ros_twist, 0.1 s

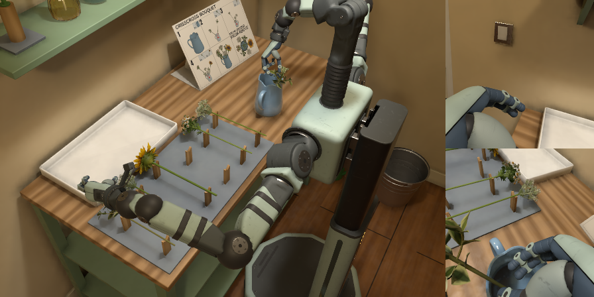R 374 -296 197, -57 24 -79, 77 48 -41, 20, tips 12 23 105, 20 56 105, 5 55 106, -9 34 56. L 507 508 257, 56 -65 -52, -78 -63 -5, 66, tips 13 1 105, 20 -76 106, 5 -80 105, -8 -34 56. Base. Camera -211 990 1184, 38 -59 -71, -84 -54 0

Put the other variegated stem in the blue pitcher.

right_twist: {linear: {x: 0.093, y: -0.107, z: 0.036}, angular: {x: 0.12, y: 0.15, z: -0.62}}
right_gripper: {position: 0.021}
right_thumb: {thumb_x: 0.000, thumb_y: 0.000, thumb_z: 0.000}
right_index: {index_x: 0.000, index_y: 0.000, index_z: 0.000}
right_middle: {middle_x: 0.000, middle_y: 0.000, middle_z: 0.000}
right_ring: {ring_x: 0.000, ring_y: 0.000, ring_z: 0.000}
left_twist: {linear: {x: 0.028, y: 0.022, z: -0.149}, angular: {x: -0.35, y: 0.57, z: 0.04}}
left_gripper: {position: 0.047}
left_thumb: {thumb_x: 0.000, thumb_y: -0.034, thumb_z: 0.000}
left_index: {index_x: 0.000, index_y: 0.042, index_z: 0.001}
left_middle: {middle_x: 0.000, middle_y: 0.034, middle_z: 0.000}
left_ring: {ring_x: 0.000, ring_y: 0.000, ring_z: 0.000}
cmd_vel: {linear: {x: 0.000, y: 0.000}, angular: {z: 0.00}}
